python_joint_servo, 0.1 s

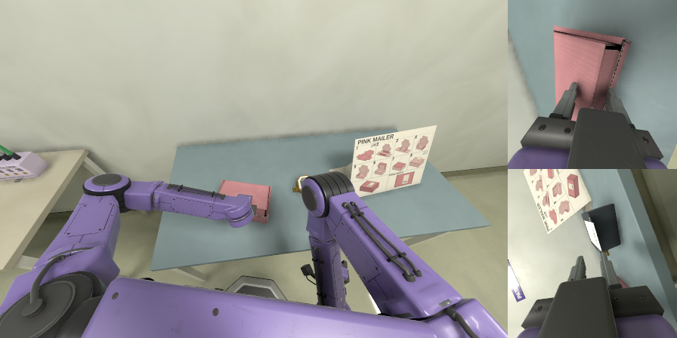R joints 88 -23 3 135 -28 156 55, 317 -241 113, 95 -19 -26, -22 17 -96, 29. L joints 70 39 78 124 4 95 155, 426 76 107, 49 -2 -87, -87 3 -49, 54. Torso joints 821. Base. Camera 124 10 750, 61 7 -79, 12 -99 0
right.servo_j([1.528, -0.406, 0.054, 2.353, -0.496, 2.727, 0.953])
right.gripper.move(0.029)
left.servo_j([1.217, 0.675, 1.356, 2.163, 0.071, 1.658, 2.698])
left.gripper.move(0.054)
torso.move(0.821)
base.move(0.000, 0.000, 0.000)

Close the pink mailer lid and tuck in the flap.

right.servo_j([1.469, -0.414, 0.013, 2.344, -0.572, 2.842, 0.773])
right.gripper.move(0.031)
left.servo_j([1.219, 0.666, 1.441, 2.082, 0.369, 1.650, 2.554])
left.gripper.move(0.066)
